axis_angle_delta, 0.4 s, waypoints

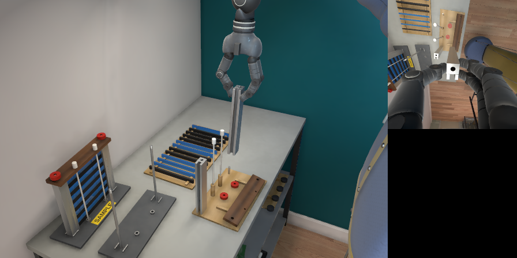R 541 -234 477, 0 8 -100, -100 -4 -1, 19, tips 0 -21 176, 15 21 177, -15 21 178. Base. Camera 217 637 907, 41 -75 -52, -88 -47 -2

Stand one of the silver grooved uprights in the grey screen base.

position: 5.3 2.8 6.0; rotation: -0.75 0.25 0.62 0.4; gripper: 0.5; thumb: 0.0 2.4 -1.0; index: 0.0 -2.0 -0.8; middle: 0.0 -2.0 -0.8
base: 0.0 0.0 0.0
